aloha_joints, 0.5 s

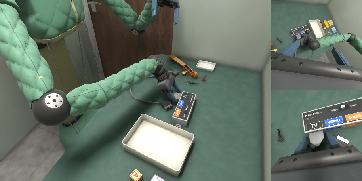R joints 56 26 -90 100 20 -73 -98, 762 31 33, 59 3 -81, 6 -100 1, 62. L joints 23 26 -10 130 -111 93 17, 643 136 382, 30 -72 -63, -62 -65 44, 110. Torso joints 790. Camera 948 -657 725, -39 62 -68, 88 48 -7
[0.407, 0.462, -0.173, 2.277, -1.939, 1.617, 0.302, 1.00, 0.983, 0.454, -1.570, 1.751, 0.357, -1.282, -1.716, 0.56, 0.790]

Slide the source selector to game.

[0.407, 0.462, -0.173, 2.277, -1.939, 1.617, 0.302, 1.00, 1.034, 0.497, -1.540, 1.799, 0.411, -1.304, -1.753, 0.20, 0.790]
